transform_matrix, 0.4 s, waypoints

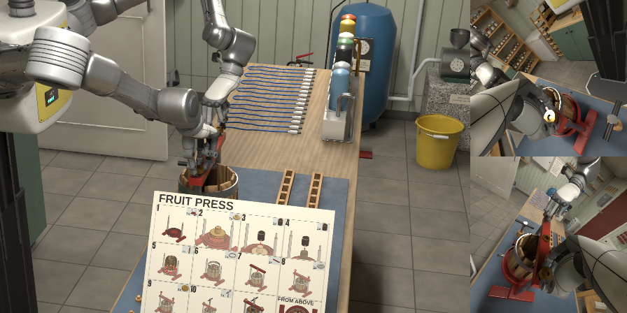R 537 -124 290, 0 -1 -100, 30 95 -1, 21, tips 16 32 134, 26 70 135, 6 69 135, -11 47 60. L 536 123 289, 13 1 -99, 45 89 7, 20, tips 16 -33 134, 26 -69 134, 6 -69 134, -11 -47 60. Base. Camera 898 -1660 1110, -15 88 -45, 98 18 2
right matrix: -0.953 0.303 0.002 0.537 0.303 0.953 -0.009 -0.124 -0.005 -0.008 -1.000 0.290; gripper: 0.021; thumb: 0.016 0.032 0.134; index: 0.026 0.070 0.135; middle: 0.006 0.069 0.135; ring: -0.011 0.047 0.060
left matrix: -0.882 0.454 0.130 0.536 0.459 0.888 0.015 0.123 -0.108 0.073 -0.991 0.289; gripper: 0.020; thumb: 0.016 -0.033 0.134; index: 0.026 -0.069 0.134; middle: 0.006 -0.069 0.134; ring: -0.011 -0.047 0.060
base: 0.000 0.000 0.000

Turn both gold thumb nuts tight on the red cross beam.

right matrix: -0.606 0.796 -0.001 0.536 0.796 0.606 -0.001 -0.124 0.000 -0.002 -1.000 0.289; gripper: 0.005; thumb: 0.016 0.054 0.127; index: 0.024 0.058 0.132; middle: 0.006 0.062 0.132
left matrix: -0.452 0.882 0.135 0.538 0.891 0.454 0.020 0.121 -0.044 0.129 -0.991 0.289; gripper: 0.005; thumb: 0.016 -0.055 0.126; index: 0.025 -0.060 0.132; middle: 0.006 -0.061 0.131
